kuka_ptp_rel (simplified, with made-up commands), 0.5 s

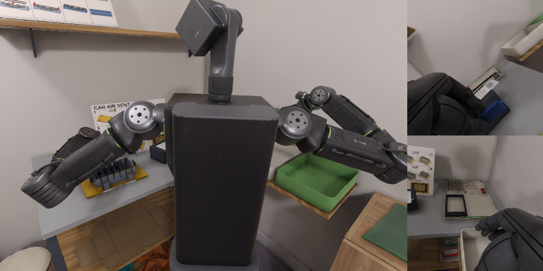R joints -40 67 65 141 105 -72 35, 324 -268 286, -11 51 -85, 98 18 -2, 81, tips 13 -10 103, 18 89 104, 3 90 105, -11 90 102, -24 88 86. L joints -39 49 39 113 119 -62 -67, 354 365 120, 29 -40 -87, -58 65 -49, 1, tips 12 -32 105, 21 -46 105, 6 -46 106, -8 -34 53, -18 -34 47. Torso joints 715. Base. Camera -489 41 578, 92 -1 -40, 1 -100 4

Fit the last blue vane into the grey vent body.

L: PTP_REL {A1 -2.64, A2 -2.95, A3 1.21, A4 -0.98, A5 -0.73, A6 -0.95, A7 -4.79}
L: GRIP(0.0)
